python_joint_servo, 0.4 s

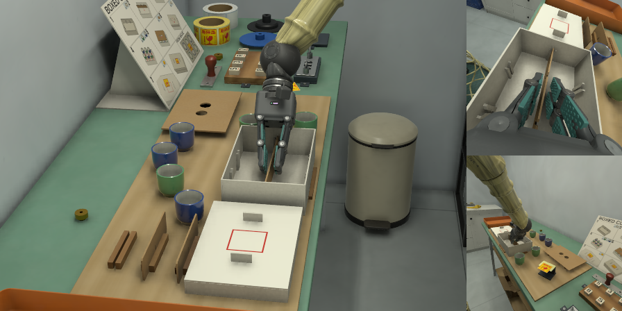R joints 138 16 31 114 28 -36 68, 609 88 858, -20 70 -68, 96 26 -1, 18. Torso joints 443. Base. Camera 75 1362 1614, 39 -79 -47, -91 -42 -3
arm.servo_j([2.410, 0.275, 0.546, 1.998, 0.480, -0.622, 1.179])
arm.gripper.move(0.018)
torso.move(0.443)
base.move(0.000, 0.000, 0.000)

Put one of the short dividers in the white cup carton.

arm.servo_j([2.517, 0.261, 0.544, 1.975, 0.491, -0.715, 1.255])
